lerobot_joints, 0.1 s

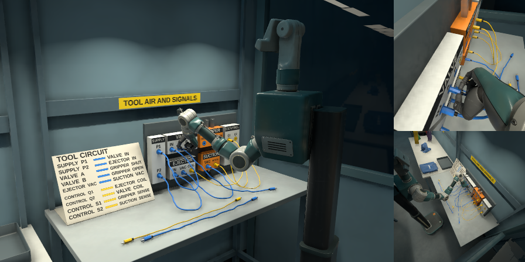R joints 40 0 -8 84 -23 -107 117, 664 -189 223, 55 15 -82, -25 -91 -34, 4, tips 17 34 107, 18 60 110, 7 45 63, -10 43 56, -22 42 51. Torso joints 852. Base. Camera -340 1050 661, 58 -79 -21, -81 -59 1
{"j1.pos": 39.6, "j2.pos": -0.2, "j3.pos": -8.1, "j4.pos": 84.1, "j5.pos": -23.3, "j6.pos": -106.7, "j7.pos": 116.9, "grip.pos": 4, "thumb_x.pos": 16.9, "thumb_y.pos": 33.9, "thumb_z.pos": 106.6, "index_x.pos": 18.0, "index_y.pos": 59.6, "index_z.pos": 109.9, "middle_x.pos": 6.7, "middle_y.pos": 45.1, "middle_z.pos": 62.9, "ring_x.pos": -10.3, "ring_y.pos": 42.9, "ring_z.pos": 55.7, "little_x.pos": -22.2, "little_y.pos": 42.1, "little_z.pos": 50.9, "t1.pos": 852.4, "forward.pos": 0.0, "left.pos": 0.0, "turn_left.pos": 0.0}

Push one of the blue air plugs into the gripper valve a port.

{"j1.pos": 38.7, "j2.pos": 0.2, "j3.pos": -8.6, "j4.pos": 88.9, "j5.pos": -23.2, "j6.pos": -110.5, "j7.pos": 115.5, "grip.pos": 9, "thumb_x.pos": 16.8, "thumb_y.pos": 28.8, "thumb_z.pos": 107.1, "index_x.pos": 17.5, "index_y.pos": 64.6, "index_z.pos": 108.8, "middle_x.pos": 6.7, "middle_y.pos": 44.7, "middle_z.pos": 64.4, "ring_x.pos": -10.3, "ring_y.pos": 42.0, "ring_z.pos": 56.5, "little_x.pos": -21.6, "little_y.pos": 41.7, "little_z.pos": 51.1, "t1.pos": 852.5, "forward.pos": 0.0, "left.pos": 0.0, "turn_left.pos": 0.0}
